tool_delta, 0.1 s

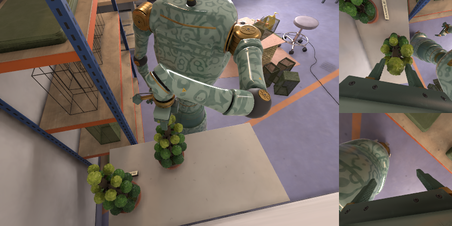R -169 1216 897, 1 100 0, -87 1 50, 110. L -39 545 332, -1 100 1, 21 0 98, 54. Base. Camera 1715, -4 83 55, 100 5 0

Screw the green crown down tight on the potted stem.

R500500500 L500501499500500478500 B500500500
